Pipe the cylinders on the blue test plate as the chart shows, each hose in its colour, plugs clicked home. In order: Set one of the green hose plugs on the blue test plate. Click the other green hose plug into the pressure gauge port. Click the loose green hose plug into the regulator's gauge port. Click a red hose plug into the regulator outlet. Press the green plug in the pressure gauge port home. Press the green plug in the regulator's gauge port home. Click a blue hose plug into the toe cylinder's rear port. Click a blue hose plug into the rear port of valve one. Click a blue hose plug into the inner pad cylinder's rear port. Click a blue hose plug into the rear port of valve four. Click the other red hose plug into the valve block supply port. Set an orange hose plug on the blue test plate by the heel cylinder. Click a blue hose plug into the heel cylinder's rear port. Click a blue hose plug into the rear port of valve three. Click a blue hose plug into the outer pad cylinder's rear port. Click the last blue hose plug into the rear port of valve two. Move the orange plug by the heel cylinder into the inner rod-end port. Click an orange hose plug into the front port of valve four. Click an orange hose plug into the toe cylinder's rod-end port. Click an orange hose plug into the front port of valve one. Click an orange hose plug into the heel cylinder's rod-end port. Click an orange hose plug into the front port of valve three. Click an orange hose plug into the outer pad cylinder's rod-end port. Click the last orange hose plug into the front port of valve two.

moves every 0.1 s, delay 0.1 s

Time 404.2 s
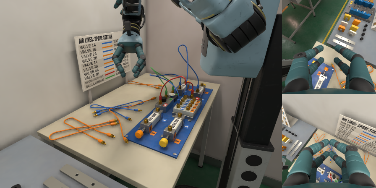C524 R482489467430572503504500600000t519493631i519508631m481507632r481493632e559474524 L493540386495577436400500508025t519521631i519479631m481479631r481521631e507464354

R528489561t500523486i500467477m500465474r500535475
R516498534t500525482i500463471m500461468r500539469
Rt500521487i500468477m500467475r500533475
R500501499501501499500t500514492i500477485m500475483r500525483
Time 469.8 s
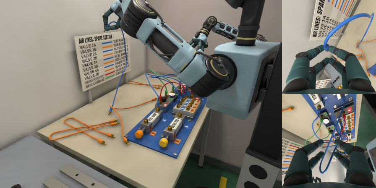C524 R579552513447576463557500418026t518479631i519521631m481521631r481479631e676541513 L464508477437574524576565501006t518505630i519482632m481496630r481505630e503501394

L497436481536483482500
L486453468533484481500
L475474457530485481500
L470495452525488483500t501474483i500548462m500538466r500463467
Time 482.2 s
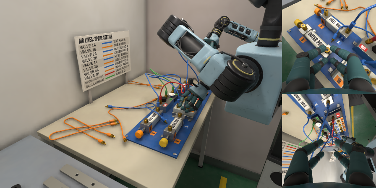C524 R594553505447576463556500417026t518479631i519521631m481521631r481479631e690541505 L554600433435575487475495597008t518510631i519485631m481490631r481511630e533513417

Lt500497500m500503500r500498500
Lt500496498i500506497m500507497r500494497
Lt500484490i500525486m500525484r500475485
Lt500498501i500502501m500502501r500498501
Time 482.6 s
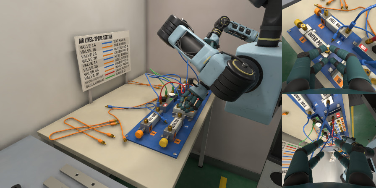C524 R594553505447576463556500417026t518479631i519521631m481521631r481479631e690541505 L554600433435575487475495597003t518507631i519487630m481492631r481509630e533513417

Lt500501502i500498503m500499502r500501502
hold
Li500502501r500498500
Li500504500m500501500
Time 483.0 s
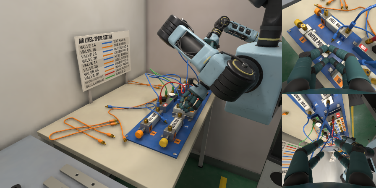C524 R594553505447576463556500417026t518479631i519521631m481521631r481479631e690541505 L554600433435575487475495597000t518505631i519490631m481493631r481508631e533513417

Li500505500r500497500
Lt500496498i500508496m500508496r500493496
Lt500482490i500526484m500527483r500474484
Lt500478486i500531477m500533476r500469477
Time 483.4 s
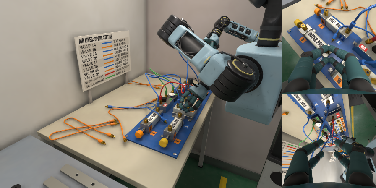C524 R594553505447576463556500417026t518479631i519521631m481521631r481479631e690541505 L554600433435575487475495597000t518506631i519493631m481493631r481507631e533513417

Lt500485491i500522486m500524485r500478486
Lt500492496i500512493m500514492r500488493
Lt500499500i500502499m500503498r500498499
Lt500501500i500501499m500501499r500500499
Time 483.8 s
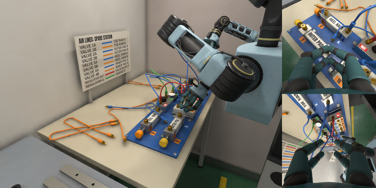C524 R594553505447576463556500417026t518479631i519521631m481521631r481479631e690541505 L554600433435575487475495597000t518504630i519493630m481495630r481506630e533513417

Li500501499
hold
hold
hold
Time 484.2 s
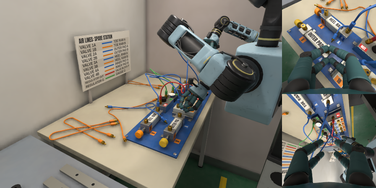C524 R594553505447576463556500417026t518479631i519521631m481521631r481479631e690541505 L554600433435575487475495597000t518506630i519492630m481494630r481508630e533513417

Li500502499
hold
Lr500497499
Lm500503499
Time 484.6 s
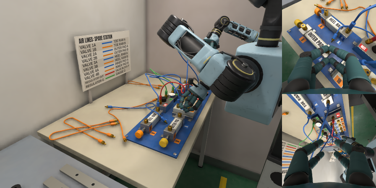C524 R594553505447576463556500417026t518479631i519521631m481521631r481479631e690541505 L554600433435575487475495597000t518506630i519492630m481494630r481508630e533513417

Lt500498500i500503499
L500498499500501499500t500499500i500502499m500502499r500499499
L500494498501503497500t500506500i500496500m500494500r500505500
L497490498501507493500t500514501i500488501m500486501r500513501
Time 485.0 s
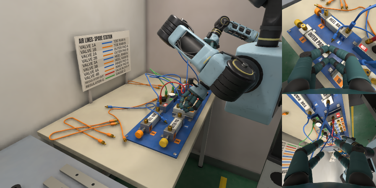C524 R594553505447576463556500417026t518479631i519521631m481521631r481479631e690541505 L554600433435575487475495597000t518506630i519492630m481494630r481508630e533513417

L489487497502511487500t500516501i500486501m500483501r500515501
L481489497502517481500
L473494497501522475500i500494500m500493500r500506500
L469500496499526472500t500501500i500498500m500498500r500502500
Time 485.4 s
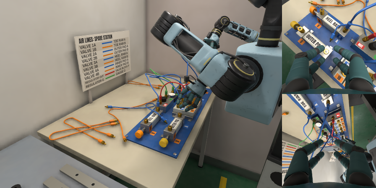C524 R594553505447576463556500417026t518479631i519521631m481521631r481479631e690541505 L551597433444583495486496599024t518521631i519480631m481480631r481521631e524510408

L467504496498528470500e447520410
L467506497497527471500r500499500e460526415
L469507498496525474500m500501500
L473507499496520479500
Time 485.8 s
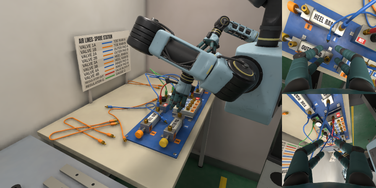C524 R594552505447576464556500417026t518479631i519521631m481521631r481479631e690541505 L541598433475597505515498599027t518522631i519478631m481477631r481522631e506515380

L479507499496515485500i500501500m500501500
L485505499497509491500
hold
hold
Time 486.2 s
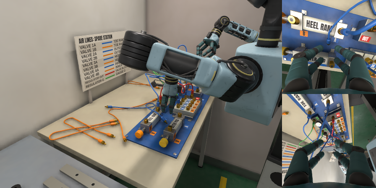C524 R594552505447576464556500417026t518479631i519521631m481521631r481479631e690541505 L534601433496600503533498594027t518522631i519479631m481478631r481522631e502522367

hold
L500499499
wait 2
L500502499
L500505499
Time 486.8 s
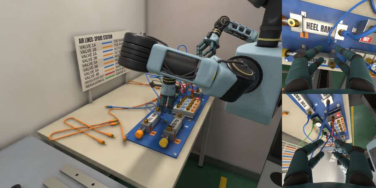C524 R594552505447576464556500417026t518479631i519521631m481521631r481479631e690541505 L533601433497600503534498594026t518522631i519479631m481478631r481522631e501522366

L500512499
L500518499500501499500
L500525499
L500528500
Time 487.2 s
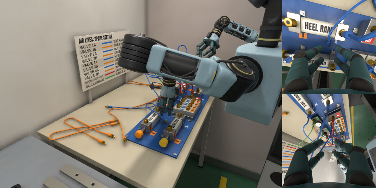C524 R594552505447576464556500417026t518479631i519521631m481521631r481479631e690541505 L533604433497600503534498594026t518522631i519479631m481479631r481522631e501524367

L500526500
L500521499
L500513499
L500508499
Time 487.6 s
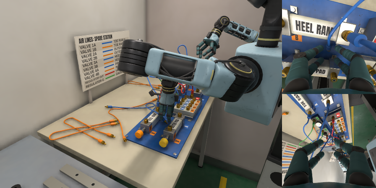C524 R594552505447576464556500417026t518479631i519521631m481521631r481479631e690541505 L533613433498600503535498594026t518522631i519479631m481479631r481522631e500528370

L500504499
hold
hold
hold
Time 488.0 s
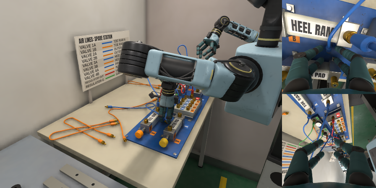C524 R594552505447576464556500417026t518479631i519521631m481521631r481479631e690541505 L533615433498600503535498594026t518522631i519479631m481479631r481522631e500529371

L501500499500501500500t500495500i500504500m500505500r500496500
Lt500494500i500505500
L500499499m500506500r500496500
Lt500494500i500505500m500506500r500496500
Lt500494500i500505500m500505500r500496500
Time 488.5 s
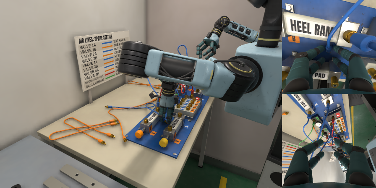C524 R594552505447576464556500417026t518479631i519521631m481521631r481479631e690541505 L533615433498600503536498593017t518517631i519483631m481483631r481518631e500529371

Lt500494500i500505500m500506500r500496500
Lt500499500i500499500m500506500r500496501
Li500500499r500496500
Li500500499m500506500r500496500
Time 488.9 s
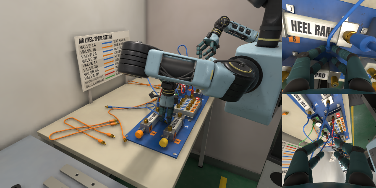C524 R594552505447576464556500417026t518479631i519521631m481521631r481479631e690541505 L533615433498600503536498593012t518513632i519485632m481489631r481514631e500528371

Lm500505500r500495500
Lr500495500
L500498499r500495500
L501489499r500495500e501493498
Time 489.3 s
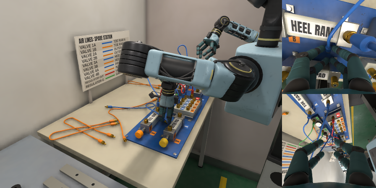C524 R594552505447576464556500417026t518479631i519521631m481521631r481479631e690541505 L533615433498600503536498593013t518513632i519484631m481494631r481509631e500529371

L501479499t500486494i500519492m500519489r500482490e502488495
L500470499t500474485i500536478m500535473r500466475
L500469498t500467477i500545464m500544457r500458460
L500477498t500469478m500543458
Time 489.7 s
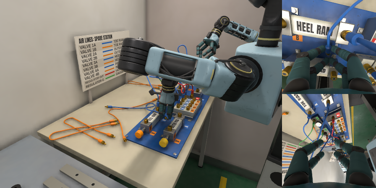C524 R594552505447576463556500417026t518479631i519521631m481521631r481479631e690540505 L533609433498600503536498593008t518510631i519486631m481496631r481506631e500526369

Lt501470480m500542459r500460462
L500495499
hold
hold
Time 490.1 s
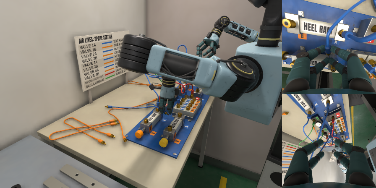C524 R594552505447576463556500417026t518479631i519521631m481521631r481479631e690540505 L533604433498600503536498593007t519509629i519486631m481496631r481505630e501524367

hold
L501500499
L501499499500499500500
L502496499501497502500
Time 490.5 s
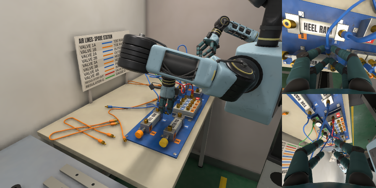C524 R594552505447576464556500417026t518479631i519521631m481521631r481479631e690540505 L533604433498600503536498593007t519509629i519485631m481496631r481505630e501524367

L504492499502493506500t499471481i500545463
L507486500503487511500
L512482500503480517500
L516481501503473522500
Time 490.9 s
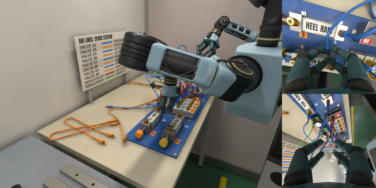C524 R594552505447576464556500417026t518479631i519521631m481521631r481479631e690540505 L534601433492600504530498596007t518509629i519486631m481496631r481505630e502521369

L521482501502468527500e529466562
L524486502500466529500e540469576
L526491501497465530500e550477583
L528496500494464529500
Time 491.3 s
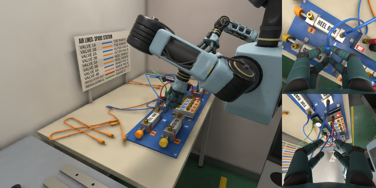C524 R594553505447576464556500417026t518479631i519521631m481521631r481479631e690541505 L539596434465594499497500600007t518509629i519486631m481496631r481505630e509511386

L529500499492466528500
L527502498492471523500
L523502498493478518500
L515502497495485511500
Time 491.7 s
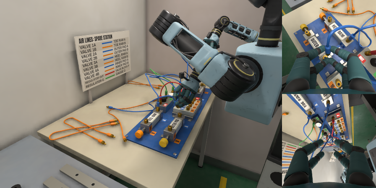C524 R594553505447576463556500417026t518479631i519521631m481521631r481479631e690541505 L548594434442577473459501591007t518509629i519486631m481496631r481505630e527510411

L509501497497491506500t501472482i500545462
hold
hold
hold
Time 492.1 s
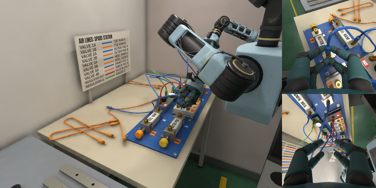C524 R594552505447576464556500417026t518479631i519521631m481521631r481479631e690541505 L552595433439569462447500585007t518509629i519486631m481496631r481505630e534513418

hold
hold
hold
hold
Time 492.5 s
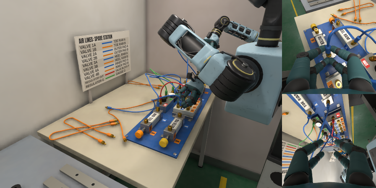C524 R594553505447576463556500417026t518479631i519521631m481521631r481479631e690541505 L552595433439569461446500584007t518509630i519486631m481496631r481505630e534513418

hold
hold
hold
hold
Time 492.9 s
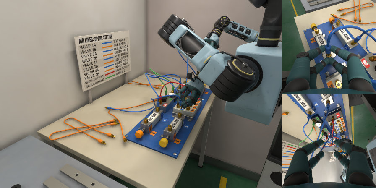C524 R594553505447576463556500417026t518479631i519521631m481521631r481479631e690541505 L552595433439569461447500584007t518509630i519486631m481496631r481505630e534513418

L500501499500500501500
L500502499499500503500
L500504499497500505500
L500506499495500508500
